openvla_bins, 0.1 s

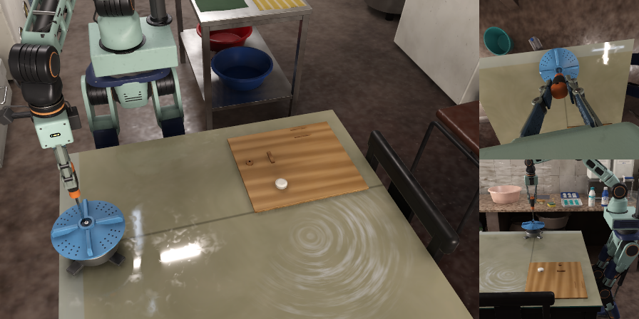R -378 32 975, -7 72 69, -41 -65 64, 31. Base. Camera 1009, 2 -71 -71

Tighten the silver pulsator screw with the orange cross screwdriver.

128 128 128 126 157 158 0 128 128 128
